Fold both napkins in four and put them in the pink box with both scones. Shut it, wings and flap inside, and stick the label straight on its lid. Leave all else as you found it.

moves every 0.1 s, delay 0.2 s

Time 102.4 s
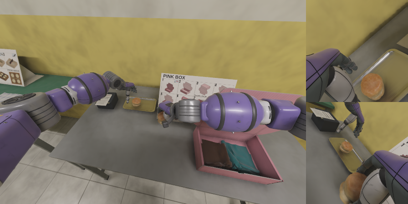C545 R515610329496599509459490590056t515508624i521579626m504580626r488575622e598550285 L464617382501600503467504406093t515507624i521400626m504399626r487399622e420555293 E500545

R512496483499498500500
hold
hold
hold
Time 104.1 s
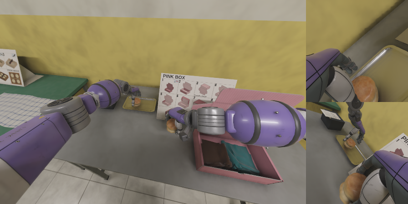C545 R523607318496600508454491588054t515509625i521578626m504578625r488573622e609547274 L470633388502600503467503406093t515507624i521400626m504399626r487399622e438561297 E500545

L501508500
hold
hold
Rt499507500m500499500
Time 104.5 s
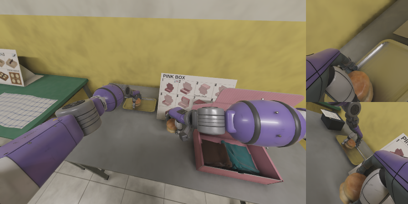C545 R523607318496600508454491588054t515509625i521577626m504578625r488573622e609547274 L470638388502600503467504406093t515507624i521400626m504399626r487399622e446564297 E500545

Lt500498500i500502500m500502500r500502500
Lt500495500i500504500m500504500r500504500
Li500504500m500504500r500504500
Lt500496500i500504500m500504500r500505500
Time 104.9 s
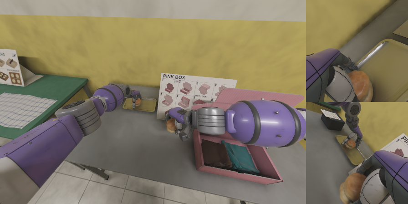C545 R523607318496600508454491588054t515509625i521578626m504579625r488573622e609547274 L470638388501600503467504406090t515506625i521401626m504400626r487400622e446564297 E500545

R500500500 Lt500496500i500504500m500504500r500505500
Lt500496500m500504500r500505500
Lt500496500i500503500m500505500r500505500
Lt500496500i500503500m500505500r500505500
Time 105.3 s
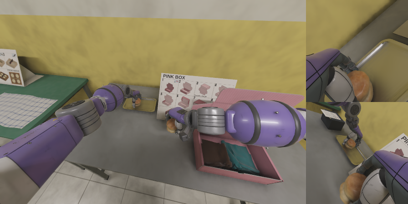C545 R523607318496600508454491588054t515509625i521578626m504579625r488573622e609547274 L470638388501600503467504406079t515500625i521407626m504406626r487406622e446564297 E500545

Lt500496500i500503500m500505500r500505500
Lt500496500i500503500m500505500r500505500
Lt500496500i500503500m500505500r500505500
Lt500496500i500503500m500505500r500505500
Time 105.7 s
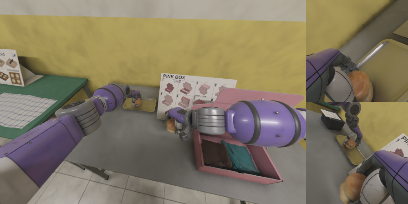C545 R523607318496600508454491588054t515509625i521578626m504579625r488573622e609547274 L470638388501600503467504406069t515496625i521410626m504412626r487412622e446564297 E500545

Rt501506499 Lt500496500i500503500m500505500r500505500
Lt500501500i500503500m500501500r500505500
Li500504500r500505500
Li500504500r500505500
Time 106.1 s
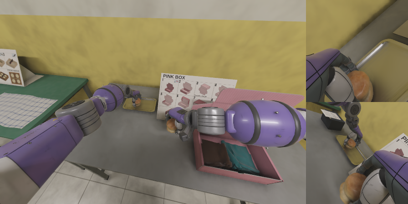C545 R523607318496600508454491588054t515509624i521578626m504579625r488573622e609547274 L470638388501600503467504406062t515493625i521414626m504416626r487419622e446564297 E500545

Li500504500r500505500
Li500504500r500505500
Li500504500r500505500
Lt500497500i500500499m500501500r500497500
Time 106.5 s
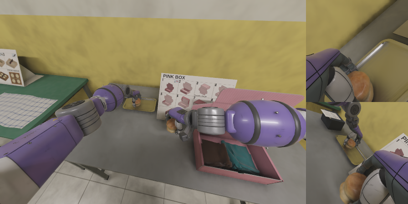C545 R523607318496600508454491588054t515509624i521578626m504579625r488573622e609547274 L470638388501600503467504406062t515495624i521418626m504416626r487424622e446564297 E500545

Lt500492500i500501499m500502499
hold
Li500504500m500502500r500501500
Li500505500m500503500r500501500
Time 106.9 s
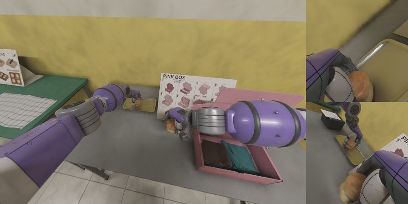C545 R523607318496600508454491588054t515510624i521578626m504579625r488573622e609547274 L470638388501600503467504406060t515493624i521418625m504417625r487422622e446564297 E500545

hold
Lt500494500r500501500
hold
L500498501
L500486501
L500472499
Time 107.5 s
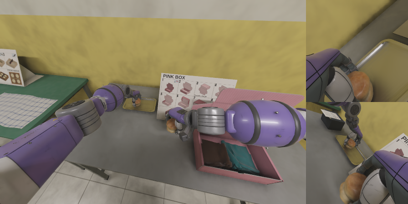C545 R523607318496600508454491588054t515510624i521578626m504579625r488573622e609547274 L470638388501600503467504406058t515492624i521419625m504418625r487424622e446564297 E500545

L500468493t501494500i500504500m500503500r500501500
L501470485500501500500
L503477471500502500500e454487490
L505482459500502499500e452489485
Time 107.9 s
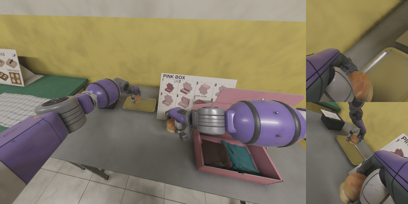C545 R523607318496600508454491588054t515510624i521578626m504579625r488573622e610547274 L470628386501600504467504406057t515491625i521420625m504419625r487424622e435561296 E500545

L506485449500503499500
L507486445500503499500
L507487446500503499500
L507487445500503499500t500493500i500504500r500502500
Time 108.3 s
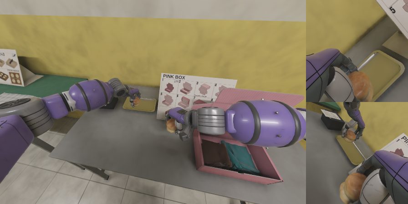C545 R523607318496600508454491588054t515510624i521578626m504579625r488573622e609547274 L472620369501600505464505407056t515491625i521420625m504419626r487425622e416557290 E500545

L506487446500503499500e474497479
L506487445500503499500e476496480
L507487446500503499500e480497481
L507488445500503500500e483499482
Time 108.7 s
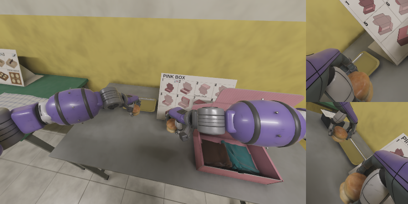C545 R523607318496600508454491588054t515510624i521578626m504579625r488573622e609547274 L475614346503600507460507408055t515490625i521421625m504420626r487426622e402556280 E500545

L507487445500503500500e485498483
L506488449500503500500e487499485
L504492468e493499492
L502498488
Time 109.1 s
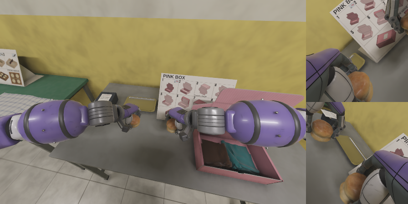C545 R523607318496600508454491588054t515510624i521578626m504579625r488573622e609547274 L477609323504600508457509410054t515490625i521421625m504420626r487426622e394555272 E500545

L501501499499501500500
Lm500503499
hold
hold
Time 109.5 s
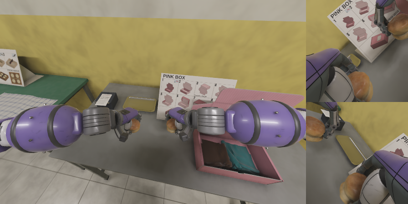C545 R523607318496600508454491588054t515510624i521578626m504579625r488573622e609547274 L478607317504600508456509411054t515490625i521421625m504420626r487426622e393555270 E500545

B498498499
B496494498
B493490497
B490485496
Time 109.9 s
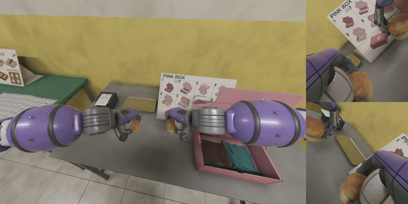C545 R524607318496600508454491588054t515510624i521578626m504579625r488573622e609547274 L478607317504600508455509411053t515490625i521421626m504421625r487427622e393555270 E500545

B487481494
B484478493
Li500505500r500501500 B481474492
B480472491
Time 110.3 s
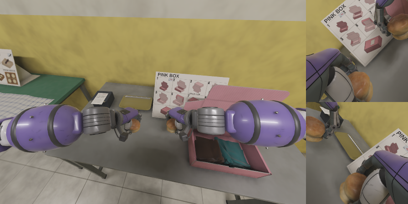C545 R523607318496600508454491588054t515510624i521578626m504579625r488573622e608547275 L478607317504600508455509411053t515490625i521421626m504421625r487427622e391555270 E500545

B478469490
B476467489
B475465489
B474463488
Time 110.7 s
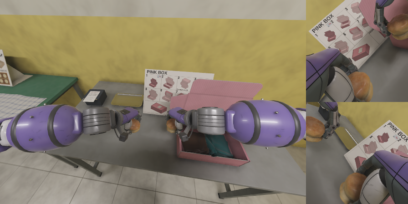C545 R523607318496600508454491588054t515510624i521578626m504579625r488573622e607547276 L478607317504600508455509411053t515490625i521422626m504421625r487427622e391555271 E500545

B473462488
B473462488
B472462488
B473462488
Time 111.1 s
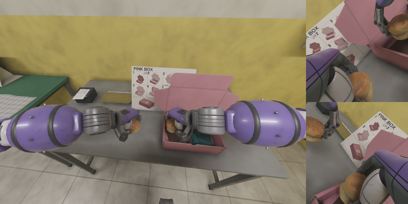C545 R523607318496600508454491588054t515510624i521578626m504579625r488573622e607547276 L478607317504600508455509411052t515490625i521422626m504421625r487427622e390555271 E500545

B473462488
B475464488
L499500501 B475466489
B477468490
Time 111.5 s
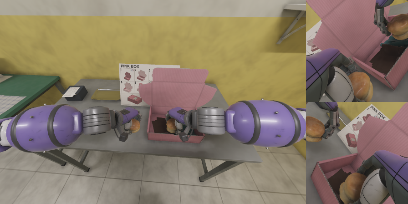C545 R523607318496600508454491588054t515510624i521578626m504579625r488573622e607547276 L478607317504600508455509411052t515490625i521422626m504421625r487427622e390555271 E500545

B479471491
B481474491
B484477492
B486480494
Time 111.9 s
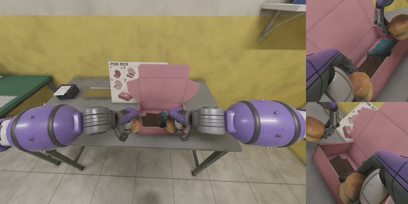C545 R523607318496600508454491588054t515510624i521578626m504579625r488573622e608547276 L478607318504600508455509411052t515490625i521422626m504421625r487427622e391555271 E500545

B489484495
B492488496
B495492498
hold
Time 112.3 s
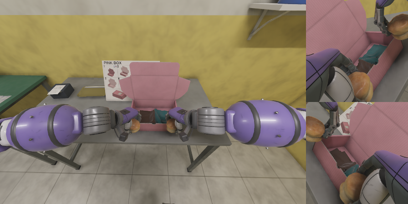C545 R523607318496600508454491588054t515510624i521578626m504579625r488573622e608547275 L478607318504600508455509411052t515490625i521422626m504421625r487427622e392555270 E500545

hold
hold
R496502522 L501502522
R494504544 L504504544
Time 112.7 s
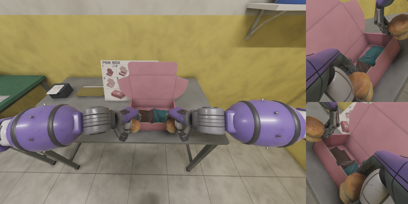C545 R523607318496600508454491588054t515510624i521578626m504579625r488573622e610547274 L478607318504600508455509411052t515490625i521422626m504421625r487427622e393555270 E500545

R492505556500501500500 L505505556500501500500
R492505555e477497524 L504505556e520497523
R491504552e475496524 L503504553e521496522
R492506550e474499522 L504506550e523499521
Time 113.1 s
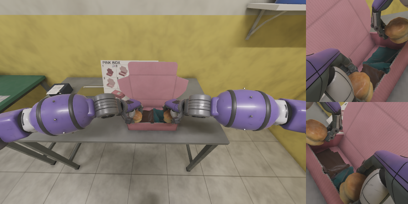C545 R520609335496600507455492589054t515510624i521578626m504579625r488573622e604547280 L479609335504600507455508411052t515490625i521423626m504421625r487427622e397555275 E500545

R494516541e476506517 L503516542
R496526531 L502526533500501500500
R498537517 L501537518
R499542506 L501542506
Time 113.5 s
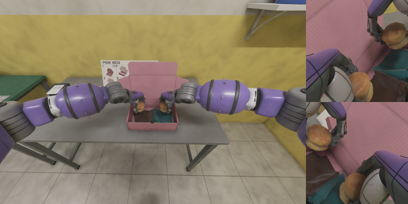C545 R517614355496600507455492589054t515510624i521578626m504579625r488573622e593547290 L481614355504600507454508411052t515490625i521423626m504421625r487427622e407555285 E500545

R500541500 L500541500
R500533500500501500500 L500533499
R500526500e492512499 L500526499
R500521499t499505500i500497499 L500522499t500495499i499502499m500501500
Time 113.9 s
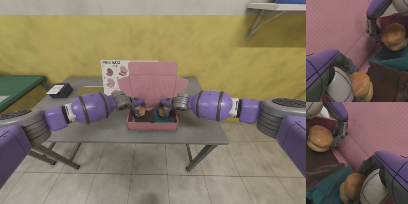C545 R517631358496600507455492589054t515510624i521578626m504579625r488573622e587556291 L481631358504600507454508412052t515490625i521423626m504421625r487427622e413563286 E500545

R501512499t500502500i500499500m500499500 L500512500t500498500i500501500m500501500
Rt500499500i500501500m500501500r500501500 Lt500501500i500499500m500499500r500499500
Rt500499500i500502500m500502500r500502500 Lt500502500m500499500r500498500
R500500500t500498500i500502500m500503500r500503500 Lt500502500i500498500m500498500r500497500
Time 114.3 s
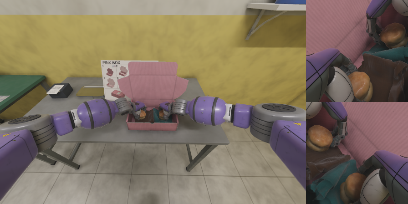C545 R517638358496600507456492589054t515509624i521578626m504579625r488573622e584561290 L481638358504600507454508412053t515490624i521422626m504421625r487427622e416567285 E500545

Rt500497500i500503500m500503500r500503500 Lt500503500i500497500m500497500r500497500
Rt500495500i500507500m500506500r500507500 Lt500505500i500493500m500493500r500493500
Rt500491500i500513500m500511500r500516500 Lt500510500i500487500m500488500r500484500
Rt500492500i500512500m500511500r500517500 Li500488500m500489500r500483500
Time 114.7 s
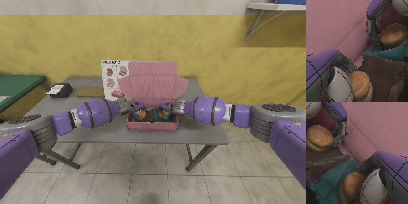C545 R517638358496600507456492589060t515506624i521581626m504582625r488576622e584561291 L481638358504600507454508412059t515493624i521419626m504418625r487424622e416567285 E500545

Rt500496501m500508500 Lt500504500r500487499
Rt500499500 Lm500497500
Rt500501500
hold
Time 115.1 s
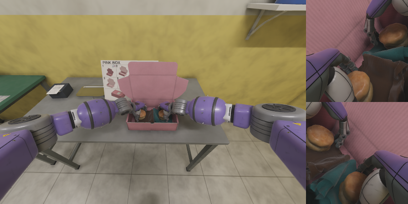C545 R517638358496600507456492589081t515498624i521594626m504594626r488594622e584561291 L481638358504600507454508412079t515501625i521406626m504407625r487406622e416567285 E500545

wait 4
L501500500
hold
hold
hold
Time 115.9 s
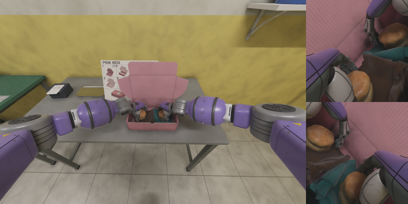C545 R517638358496600507456492589080t515499624i521594626m504594625r488594622e584561291 L481638358504600507454508412079t515501625i521406626m504406625r487405621e416567285 E500545

R500479500501500500500 L500478499500499500500e492488502
R500459500501501500500t500503500i500499500m500498500r500498500 L500456497501498500500t500498500i500501500m500503500r500504500e485479502
R501448500503503501500t500509500i500493500m500492500r500493500 L498447492501493499500t500492500i500507500m500509500r500509500e482479499
R503451498505505502500t500513500i500490500m500488500r500489500 L497456484500489499500t500489500i500510500m500512500r500513500
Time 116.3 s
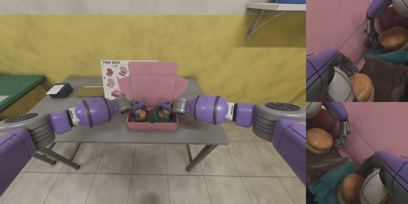C545 R517632358496600508456491589080t515499624i521594626m504594626r488594622e585559290 L481632358504600508455509411079t515500625i521406626m504406625r487405621e415566285 E500545

R504451499507508503500t500512500i500490500m500488500r500489500 L495468477499485500500t500489500i500510500m500512500r500513500
R504451500508510503500t500511500i500490500m500488500r500488500e513488494 L493478471499483501500t500490500i500510500m500512500r500512500
R503451501510512503500t500503500i500490500m500495500r500495500e509488497 L491487465498481501500t500490500i500511500m500510500r500506500
R502451502510513502500t500502500i500496500m500495500r500495500e504489501 L490496463497482500500t500491500i500510500m500505500r500505500
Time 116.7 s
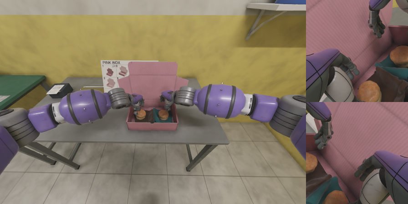C545 R518611358494598517465482592055t515512624i521584626m504582626r488583622e592552289 L479615350503600509471509405056t515489625i521417626m504419625r487420621e407560283 E500545

R500454502509514501500t500502500i500496500m500497500r500497500e499490504 L491509468497485501500t500498500m500503500r500504500
R499452504510514501500t500503500e495489506 L493516476498488501500t500497500
R498451506510513501500t500501500e492488508 L497512486t500498499i500503499
R499453507509512501500t500505499i500495499m500498499e490487510 L499506495499498500500t501494499i500504499m500502500
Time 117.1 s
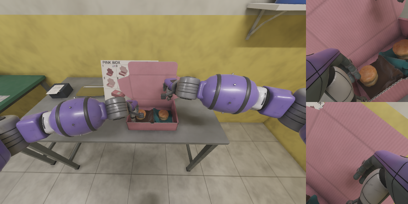C545 R519590359496595532484468593044t515516624i521576626m504575626r488576622e595547289 L475615336501600506495506400038t515481625i521428626m504427625r487427621e404562279 E500545

R497453510509510501500t500501500i500499500m500499500e489485510 L500501499t500499500i500501500m500501500
R496456514509506501500t500501500m500501500e488485509 Li500498500
R495456519508503500500m500501500e489484508 Lm500499500
R495460520508501500500e490485508
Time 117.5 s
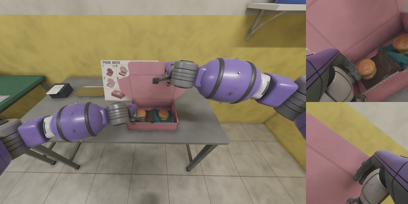C545 R518570363500589545500455589039t515519624i521573626m504573625r488575622e591542292 L475617334501600505499505400033t515478624i521430625m504429625r487428621e404564278 E500545

R496476512
hold
R500498501
hold
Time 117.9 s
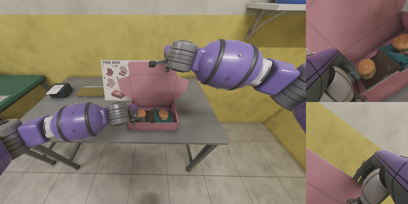C545 R516556370500585552501448585040t515519624i521574626m504574625r488575622e587536295 L475617334500600505499505400035t515479624i521428625m504428625r487428621e404564278 E500545

R499501503 L500502500
R494501517 L500511499
R490502531 L500519498
R491509528 L500521499
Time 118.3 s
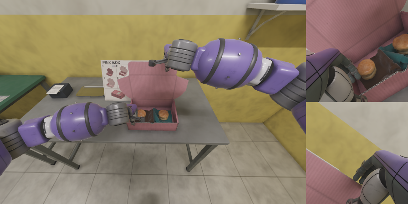C545 R516556371500585553501447585040t515519624i521574626m504574625r488575622e587535295 L475618334500600505499505400035t515479624i521428625m504428625r487428621e404564278 E500545

R495516517 L500518500
R499521507e496508501 L501514499
R500522502501500500500 L501512499
R500515500 L500507500
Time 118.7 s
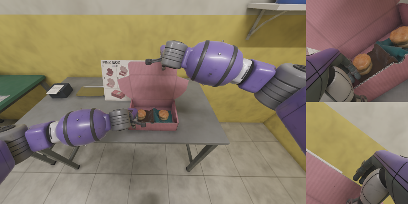C545 R513561381500585552501448585040t515519624i521574626m504574625r488575622e580538298 L475626333500600505499505400035t515479624i521428625m504428625r487428621e405568276 E500545

L500503500
hold
Rt500503500i500495499m500498500r500496500 Lt500497500i500502500m500503500r500502500
Rt500505500i500493499m500495500r500494500 Lt500494500i500504500m500505500r500504500
Ri500494500r500494500 Li500504500r500504500
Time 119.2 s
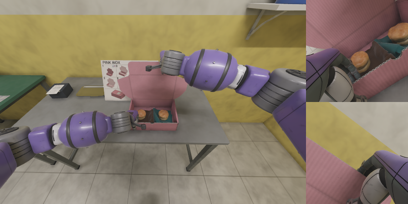C545 R513566381500585553501447585040t515519624i521574626m504574625r488575622e580540298 L475629333500600505499505400035t515479624i521428625m504428625r487428621e406569276 E500545

Rt500504500i500496500m500495500r500494500 Lt500495500i500504500m500505500r500504500
Rt500504500i500496500m500495500r500494500 Lt500496500i500504500m500505500r500504500
Rt500504500i500495500r500494500 Lt500496500i500504500m500505500r500504500
Rt500504500i500495500m500495500r500494500 Lt500496500i500504500m500505500r500504500
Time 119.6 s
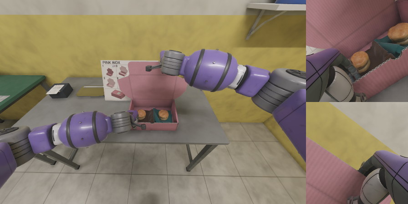C545 R513566381500585553501447585030t515524624i521567625m504569625r488568622e580540298 L475629333500600505499505400025t515473624i521432625m504433625r487432621e406569276 E500545

Rt500504500i500495500m500495500r500494500 Lt500496500i500504500m500505500r500504500
Rt500504500i500495500m500495500r500494500 Lt500496500i500504500m500505500r500504500
Rt500504500i500495500m500495500r500494499 Lt500495500i500504500m500505500r500504500
Rt500504500i500495500m500495500r500494499 Lt500495500i500504500m500505500r500504500
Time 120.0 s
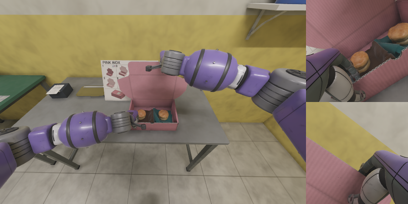C545 R513566381500585553501447585019t515528624i521561625m504563625r488561622e580540298 L475629333500600505499505400014t515468624i521437625m504439625r487437621e406569276 E500545

Rt500505500i500495500m500495500r500494500 Lt500495500i500504500m500505500r500505500
Rt500505500i500495500m500495500 Lt500495500i500505500m500505500r500505500
Rt499500500i499500500m500495500 Lt499500500i500505500m500504500r500505500
R500501500t500500499m500495500 Li500505500m500500499r500505500
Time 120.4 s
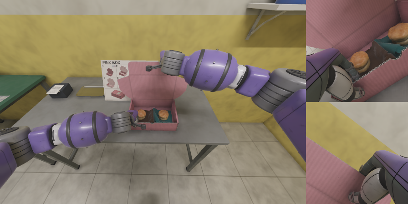C545 R513566381500585553501447585009t515532625i521556626m504557625r488553621e580540298 L475629333500600505499505400004t515463625i521442625m504446625r487442621e406569276 E500545

Rt500508498i499495498m500500499r500497500 Lt500496499i500501500m500502499r500505500
Rt501516495i500490497m500499498 Lt501487496i500503498m500504498r500505500
Rt502523492i499486495m500498497r501496498 Lt502480493i499507497m500506498r501503499
Rt502523492i499489496m500497498r501494497 Lt503476490i499510495m501507496r501505498
